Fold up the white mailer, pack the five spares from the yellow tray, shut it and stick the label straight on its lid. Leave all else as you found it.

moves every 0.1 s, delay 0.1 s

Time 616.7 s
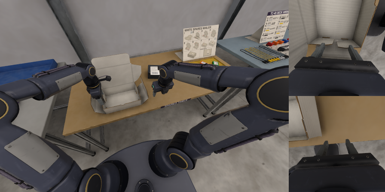C552 R523622354494598517596501529058e561532281 L428629344500600500529500404079e410544272 E482552

R484500557496500498500
R481500552497500499500
R487500532498500499500
R494500511500500499503
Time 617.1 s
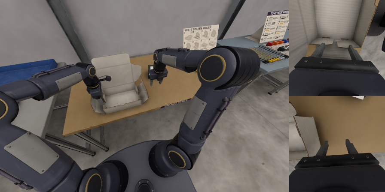C552 R518622374496599511596500529058e545535299 L429629343500600500529500404078e411544272 E482552

R498498500501500500500
hold
hold
R500500499
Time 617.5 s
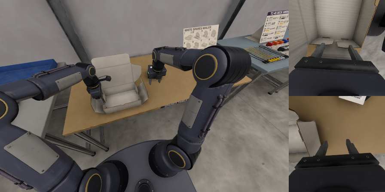C552 R517622375496599512596500529061e545535300 L428629344500600500529500404079e411544272 E482552

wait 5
R499499499
hold
hold
hold
R485496497507500502500 L501512496500500500495
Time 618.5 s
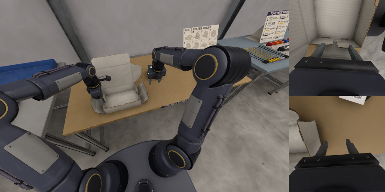C552 R517622375496599512596500529061e545535299 L428629344500600500529500404079e411544272 E482552

R471492495515500505500
R465491492518500506500 L501512496501500500495
R464492492518500505500 L501511497501500501496
R464494493517500505500
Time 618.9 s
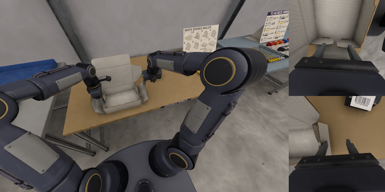C552 R503619372490593535596500529061e547532291 L429630344500600500529500404068e411544272 E482552

R466497494515500505504
R470501493509500503500
R473505492503500501506
R477509493e479500501
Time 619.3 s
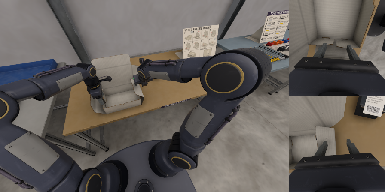C552 R490619370486587548596500529067e542531289 L429630344500600500529500404068e411544272 E482552

R482513494
R486516495
R491518496
R495518497
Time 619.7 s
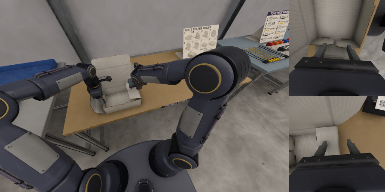C552 R484625368485587548596500529066e534531290 L429629344500600500529500404068e411544272 E482552

R498519498500499500495
R499518499
R499517499500500499500
R500517499501500496495
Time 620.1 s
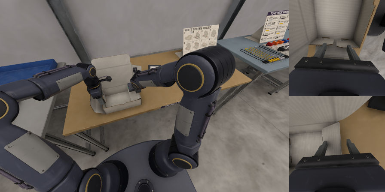C552 R483633367485587548596500530062e529532292 L429629344500600500529500404068e411544272 E482552

R502517499502500493495
R505516501503500489495
R507514502504500488495
R506509501503500492495
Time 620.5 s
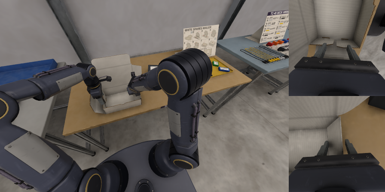C552 R484640368497586552594485530052e517535291 L429629344500600500529500404068e411544272 E482552

R506506501501501497495
R507506501500501499495
R508505501500500499495
R507504501500500499495
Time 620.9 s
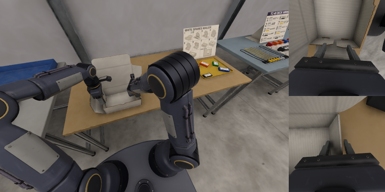C552 R486642368499585553594483529043e514535291 L429629344500600500529500404068e411544272 E482552

R505502501500500499495
R504501501500501499495
R504501501500501499495
R504500501500501499495
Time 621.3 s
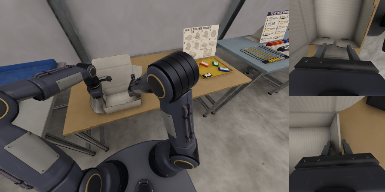C552 R486643368499585552594483529035e514536291 L429629344500600500529500404068e411544272 E482552

R504500501500500499495
R504500501500500500495
R504499501500501500495
R505499501500501499495
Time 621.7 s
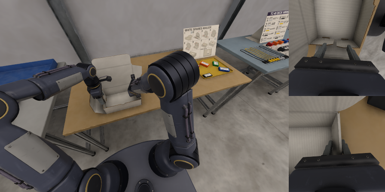C552 R486643368499586552594484530027e515536292 L429629344500600500529500404068e411544272 E482552

R504499502501501499495
hold
R504499501501500499495
hold
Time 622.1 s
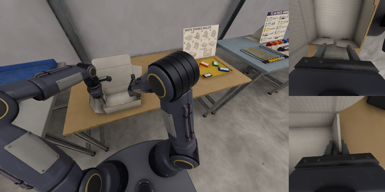C552 R486643368499586552594484529023e515536292 L429630344500600500529500404068e411544272 E482552

R503500501501500499495
hold
hold
R503499501501501499495
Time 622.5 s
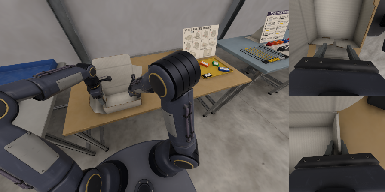C552 R486643368498586552594484530021e515536292 L429630344500600500529500404067e411544272 E482552

R502499501501501499495
hold
R502499501501500498495
R502499501501500498495
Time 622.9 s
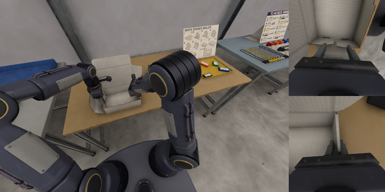C552 R486643368498586552594484530018e516535292 L429630344500600500529500404067e411544272 E482552

R502500501501501498500
hold
R502503501
R502508501
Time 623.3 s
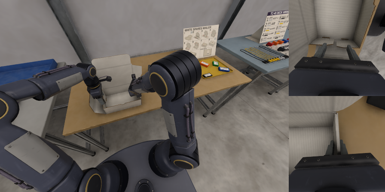C552 R486643368498586551594484530018e515535292 L429630344500600500529500404067e411544272 E482552

R503512501
R504516501
R504518501501501498507
R505519502
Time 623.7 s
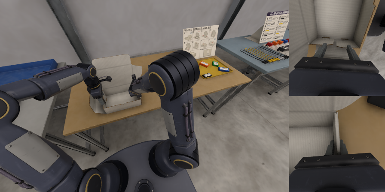C552 R487644369498586551594485530018e515536294 L429630344500600500529500404067e411544273 E482552

R505519502
hold
R504517503503500498507
R504517503503500499510
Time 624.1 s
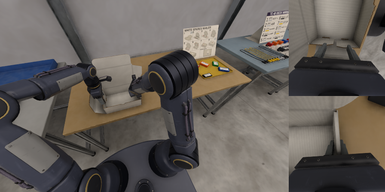C552 R487645369499587550594484529019e515536295 L429630344500600500529500404067e411544273 E482552

R504516503503500499505
hold
R503515503
hold
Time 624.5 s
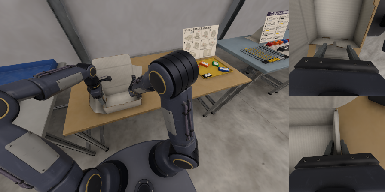C552 R487645369500587549594484529024e515536295 L429630344500600500529500404067e411544273 E482552

R502511503
R501506503
R501505503 L500510497500500500500
hold
R501505502
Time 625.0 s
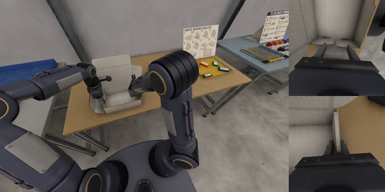C552 R487645368500587550594483529024e515536294 L429629344501600500529500404067e411544273 E482552

hold
L500509497
L500496497500499501500
L501477498500498501497
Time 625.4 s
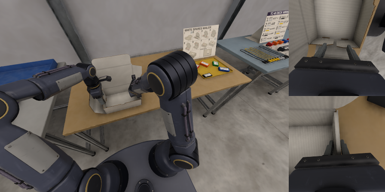C552 R487645368500586550594483529024e514536293 L429629344500600500529500404068e411544272 E482552

L503455502501495500500
L504444504500490500500
L494453501500481500500
L481467496500471500500
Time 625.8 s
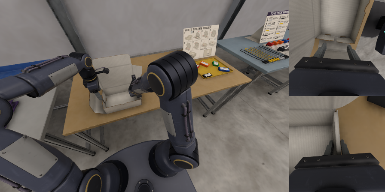C552 R487644368500586551594483529024e514536293 L429611344500600500540500408064e414540268 E482552

L469481491500464500497
L465491489500462500500
L463498488500461500500
L465501488500462500500
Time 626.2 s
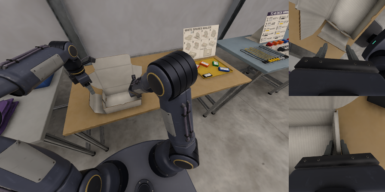C552 R487645369500586551594483529024e514536293 L416604341500600500581500441061e413538262 E482552

L467505489500462500500
L469511490500462500500
L472517492501463501500
L475523494502464501500
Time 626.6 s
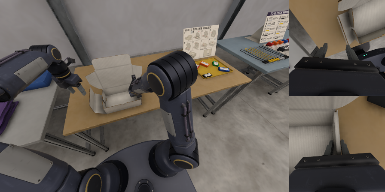C552 R487645368500586551594483529024e514536293 L403606337501600501599499487061e412538259 E482552

L486530500505472501500
L498535508509483502500
L505526509509493502500
L504511504
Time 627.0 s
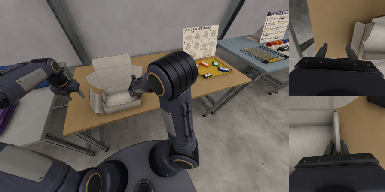C552 R487645368500586551594483529024e514536293 L397621338497600509596500529061e411538259 E482552

hold
hold
L514496506507500503500
L528493512515500505500
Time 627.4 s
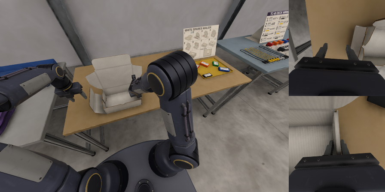C552 R487645368500586551594483529024e514536293 L398622339496599513596500530061e412537257 E482552

L535490515518500506500
L534491515518500506500
L534495515517500505500
L533498514515500504504
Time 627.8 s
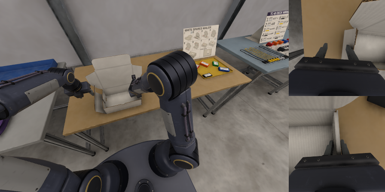C552 R487645369500586551594483529024e514536293 L412618345488592538596500530061e416534251 E482552

L529501511509500503500
L527505509503500501506
L524509507
L519513505500501500500
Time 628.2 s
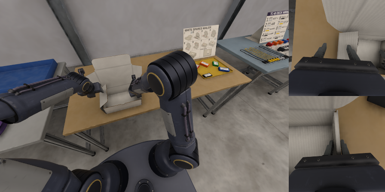C552 R487645369500586551594483529024e514536293 L424620350485587548595500530067e420533254 E482552

L514517504
L510518502e502503514
L507518501e501503512
L504518500500500500495
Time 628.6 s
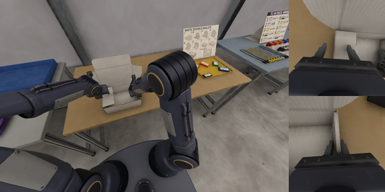C552 R487645368500586551594483529024e514536293 L429627351485587548596500529067e421534260 E482552

L502518500
L501517500
L500518500499500504500
L499517499497500508495
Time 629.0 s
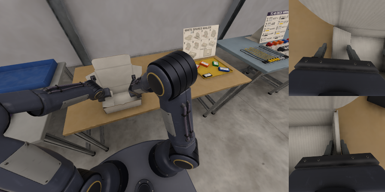C552 R487645369500586551594483529024e514536293 L430634352485586548596500529062e424535265 E482552

L495516498496499511500
L493514497496499512495
L494510498498500508500
L496506498499500503495
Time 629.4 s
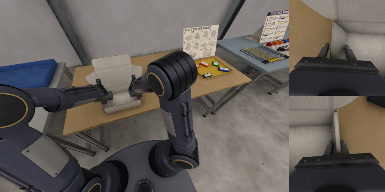C552 R487645368500586551594483529024e514536293 L428641351472585544594516529052e430537271 E482552

L494505497
L493504497499500501495
L495504498
L497501499500500501495
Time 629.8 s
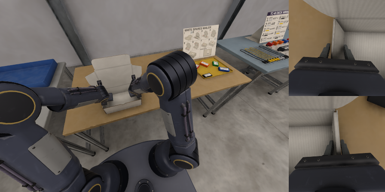C552 R487645368500586551594483529024e514536293 L427642350472585544594517528043e430537271 E482552

hold
L497500499500499501495
hold
L497500499500499500495
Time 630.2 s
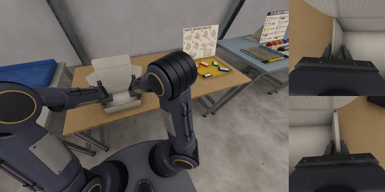C552 R487645368500586551594483529024e514536293 L427643350471585544594517528035e430537271 E482552

hold
L496499499500500501495
hold
L496499499500500501495
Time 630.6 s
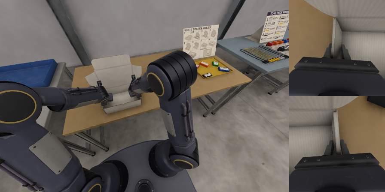C552 R487645368500586551594483529024e514536293 L427643350472585544594516528028e430537271 E482552

hold
L497499499500499501495
hold
L497499500500500502495
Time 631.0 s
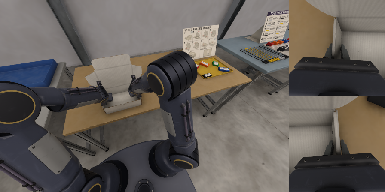C552 R487645368500586551594483529024e514536293 L427643350472586543594516529024e430537271 E482552

hold
hold
L498499500500499502490
L498499500500499502490
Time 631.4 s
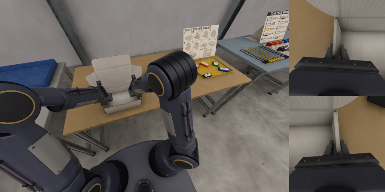C552 R487645369500586551594483529024e514536293 L426643350472586544595516528020e429537271 E482552

L499500500500500502491
L499500500500499503491
L499501500499499503492
R501506501 L500501500499499504492
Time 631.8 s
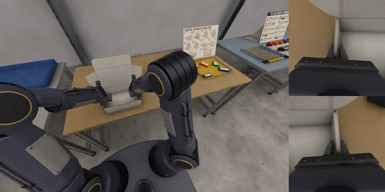C552 R487645369500586551594483529024e514536294 L426642350474586544595514528015e428537271 E482552

L499501500499499504492
L499501500499499505500
hold
L499503499498499506507
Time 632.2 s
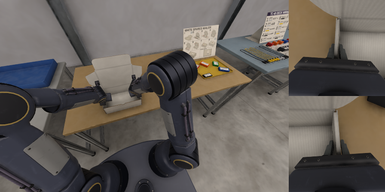C552 R487645369500586550594483529024e514536294 L427642351476586545595512528014e428537270 E482552

L498507499
L497511499
L497515499498499507500
L496518498498498506507
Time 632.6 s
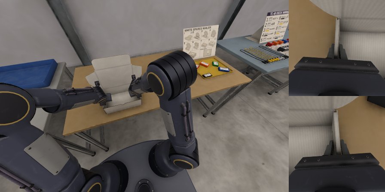C552 R487645369500586551594483529024e514536294 L426643351475586545595513528016e428537271 E482552

L496519498498498505507
L496519499499499504507
L497517499500499504507
hold
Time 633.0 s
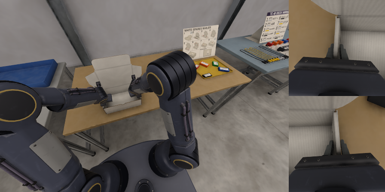C552 R487645369500586550594483529024e514537294 L426645351474586543595514528018e429538273 E482552

L496516500
L496515500501499504510
L496515500501499504506
R501505501502500500504 L497511501
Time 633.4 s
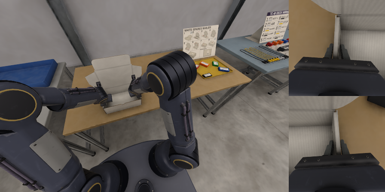C552 R487645369500586550594483529024e514536294 L426645350474587541595514529028e428538273 E482552

R500502502 L500504502
R498498501502500502516 L503497504504502504512
R494492500502500506500 L506491505506501499500
R491488499500500509529 L509487506507499494530
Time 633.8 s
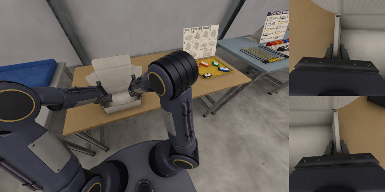C552 R487644368499586550594484529032e516536293 L427644350474587541595515528024e428537271 E482552

R491486497498500512500 L509484504507499491500
R493488497497500511500 L508487502505500490500
R496494498499500506500 L504493501503500494500
R498498499500500502500
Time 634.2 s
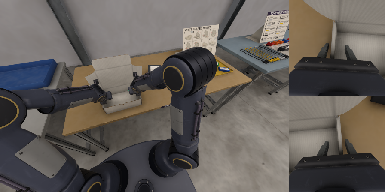C552 R483639368486587548596499529054e525534294 L430639351485587547596500529054e424536266 E482552

R500500499
hold
R502492498 L501492497
R503474493498500499500 L502471492498500500500
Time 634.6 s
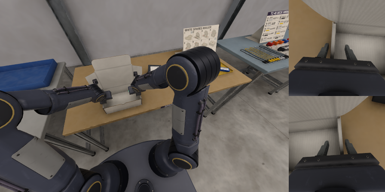C552 R483639367485587548596500529054e526533293 L430639351486587548596500529054e424536265 E482552

R507458489497500499500 L500453485496500499497
R513454487496500499500 L495448478494500498500
R524462488495500499497 L486455471492501497500
R541475490493500498497 L473464462490502497500
